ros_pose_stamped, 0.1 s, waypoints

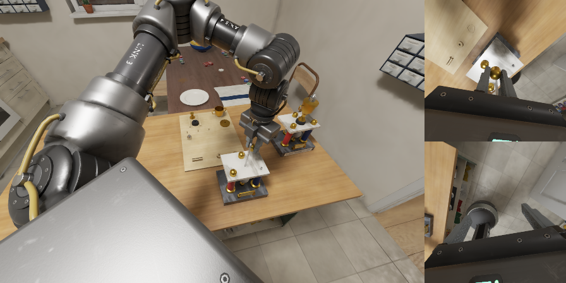R 527 -352 265, 0 0 -100, 0 -100 0, 110. L 471 181 218, 0 0 -100, -15 -99 0, 22. Base. Head 41 48. Camera 110 51 638, 51 44 -74, 65 -76 0
right_pose: {position: {x: 0.5274, y: -0.3519, z: 0.2648}, orientation: {x: -1.000, y: 0.000, z: 0.000, w: 0.000}}
right_gripper: {position: 0.1100}
left_pose: {position: {x: 0.4710, y: 0.1812, z: 0.2181}, orientation: {x: 0.997, y: -0.077, z: 0.001, w: 0.000}}
left_gripper: {position: 0.0221}
base: {forward: 0.0000, left: 0.0000, turn_left: 0.000}
head: {pan: 0.711, tilt: 0.834}

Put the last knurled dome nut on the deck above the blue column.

right_pose: {position: {x: 0.5274, y: -0.3520, z: 0.2648}, orientation: {x: -1.000, y: 0.000, z: 0.000, w: 0.000}}
left_pose: {position: {x: 0.4661, y: 0.1488, z: 0.2219}, orientation: {x: 0.998, y: -0.067, z: 0.001, w: 0.000}}
left_gripper: {position: 0.0000}
head: {pan: 0.706, tilt: 0.833}
